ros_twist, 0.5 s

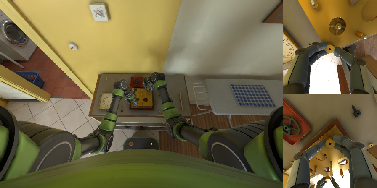R 574 -59 117, -1 0 -100, -59 -81 1, 20, tips 0 -21 145, 12 17 147, -12 17 147. L 436 76 118, 0 0 -100, -51 -86 0, 19, tips 0 20 145, 12 -15 145, -12 -15 146. Base. Head 0 63. Camera 98 0 953, 45 0 -89, 0 -100 0

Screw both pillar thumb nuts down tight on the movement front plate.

right_twist: {linear: {x: -0.001, y: 0.000, z: 0.000}, angular: {x: 0.00, y: -0.01, z: 2.05}}
right_gripper: {position: 0.024}
right_thumb: {thumb_x: 0.000, thumb_y: -0.003, thumb_z: 0.000}
right_index: {index_x: 0.000, index_y: 0.001, index_z: 0.000}
right_middle: {middle_x: 0.000, middle_y: 0.001, middle_z: 0.001}
left_twist: {linear: {x: 0.002, y: 0.000, z: 0.000}, angular: {x: 0.01, y: -0.01, z: 2.07}}
left_gripper: {position: 0.023}
left_thumb: {thumb_x: 0.000, thumb_y: 0.003, thumb_z: 0.002}
left_index: {index_x: 0.000, index_y: -0.003, index_z: 0.002}
left_middle: {middle_x: 0.000, middle_y: -0.004, middle_z: 0.002}
cmd_vel: {linear: {x: 0.000, y: 0.000}, angular: {z: 0.000}}
head: {pan: 0.00, tilt: 0.00}
